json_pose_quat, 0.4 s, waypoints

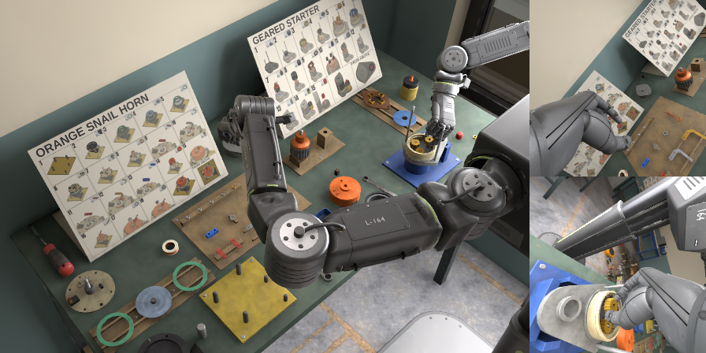R 365 -158 108, 20 36 -91, -87 49 1, 8, tips 13 24 104, 13 52 106, 6 37 53, -8 35 47, -18 35 43. L 534 323 271, 0 0 -100, -97 26 0, 14, tips 13 -21 104, 13 -58 106, 5 -37 62, -8 -34 55, -18 -33 49. Base. Camera -176 865 1164, 51 -43 -74, -66 -75 -1
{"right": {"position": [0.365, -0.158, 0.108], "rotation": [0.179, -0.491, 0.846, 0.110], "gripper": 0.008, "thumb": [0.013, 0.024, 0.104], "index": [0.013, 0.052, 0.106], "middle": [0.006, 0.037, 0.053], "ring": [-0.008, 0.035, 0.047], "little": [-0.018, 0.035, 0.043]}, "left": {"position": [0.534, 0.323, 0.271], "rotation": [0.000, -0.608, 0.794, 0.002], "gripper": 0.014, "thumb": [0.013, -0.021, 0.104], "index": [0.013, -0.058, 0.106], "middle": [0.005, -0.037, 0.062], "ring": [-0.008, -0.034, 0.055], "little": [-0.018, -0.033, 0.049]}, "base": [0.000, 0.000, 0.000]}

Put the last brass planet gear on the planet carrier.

{"right": {"position": [0.365, -0.157, 0.100], "rotation": [0.180, -0.489, 0.846, 0.110], "gripper": 0.000, "thumb": [0.015, 0.039, 0.099], "index": [0.015, 0.037, 0.100], "little": [-0.018, 0.034, 0.043]}, "left": {"position": [0.533, 0.323, 0.271], "thumb": [0.013, -0.021, 0.105], "middle": [0.005, -0.037, 0.061]}}
